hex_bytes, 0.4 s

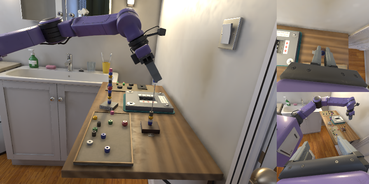R -408 -61 211, 23 50 83, 96 -25 -11, 94. L 80 139 624, 56 83 0, -1 0 -100, 16. Camera 1216, 3 31 95, 100 -9 0

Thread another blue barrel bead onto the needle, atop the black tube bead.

8008008008008008000006D97FF9B5800800800E2E
